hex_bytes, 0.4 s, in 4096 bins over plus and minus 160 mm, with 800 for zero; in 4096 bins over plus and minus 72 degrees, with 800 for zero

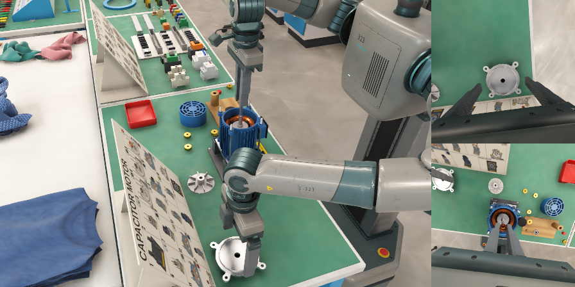R 76 562 835, 0 100 0, -32 0 95, 19. L 57 743 475, -1 100 0, 32 0 -95, 123. Base. Camera 1621, 0 66 75, 100 0 0

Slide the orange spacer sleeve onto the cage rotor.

7F47FF87C800800800E4E800800800800800800093800800800
